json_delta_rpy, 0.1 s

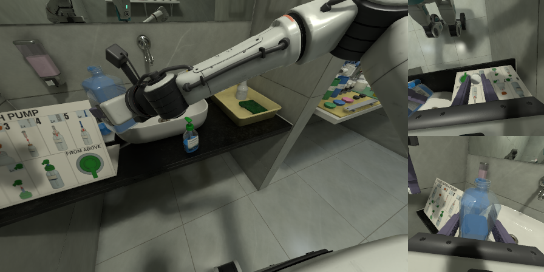R 555 147 264, 69 64 -34, 69 -73 1, 72. L 452 363 284, 0 0 -100, -11 99 0, 31. Base. Camera 149 -21 459, 72 -19 -67, -26 -97 0

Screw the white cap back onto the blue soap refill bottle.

{"right": {"grip": 0.48}, "left": {"grip": 0.01}, "base": {"forward": 1.4, "left": 0.0, "turn_left": 0.0}}
